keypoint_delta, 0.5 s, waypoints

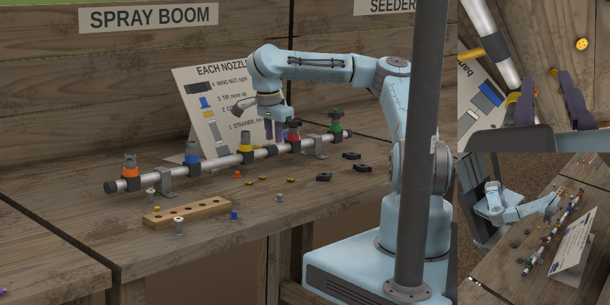R 116 449 1789, 9 99 6, 59 -1 -81, 28. Base. Camera 1375, 0 27 96, 100 -1 0

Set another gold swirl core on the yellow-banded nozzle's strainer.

R467559447480499497508500527 B500500500
